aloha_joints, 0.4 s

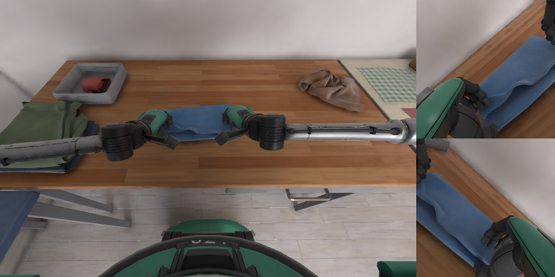R joints 86 54 -105 130 17 -60 85, 455 -73 843, 20 10 -98, 94 26 22, 34, tips 15 23 124, 21 71 125, 4 71 125, -13 72 122, -28 74 109. L joints 77 67 -98 136 12 -61 85, 442 140 843, 22 -7 -97, -96 13 -23, 34, tips 15 -23 124, 21 -71 125, 4 -72 125, -13 -72 122, -27 -74 110. Torso joints 230. Base. Head 0 49. Camera 137 0 1268, 55 0 -84, 0 -100 0
[1.343, 1.164, -1.716, 2.376, 0.212, -1.069, 1.489, 0.35, 0.015, -0.023, 0.124, 0.021, -0.071, 0.125, 0.004, -0.072, 0.125, -0.013, -0.072, 0.122, -0.027, -0.074, 0.110, 1.497, 0.939, -1.828, 2.271, 0.299, -1.046, 1.491, 0.35, 0.015, 0.023, 0.124, 0.021, 0.071, 0.125, 0.004, 0.071, 0.125, -0.013, 0.072, 0.122, -0.028, 0.074, 0.109, 0.230, 0.000, 0.000, 0.000, -0.001, 0.850]

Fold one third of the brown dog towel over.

[1.353, 1.166, -1.710, 2.382, 0.249, -1.075, 1.474, 0.42, 0.015, -0.019, 0.124, 0.021, -0.074, 0.125, 0.004, -0.075, 0.125, -0.013, -0.075, 0.122, -0.027, -0.076, 0.110, 1.506, 0.944, -1.824, 2.277, 0.328, -1.048, 1.480, 0.42, 0.015, 0.019, 0.124, 0.021, 0.075, 0.125, 0.004, 0.074, 0.125, -0.013, 0.075, 0.122, -0.028, 0.077, 0.109, 0.230, 0.000, 0.000, 0.000, -0.003, 0.848]
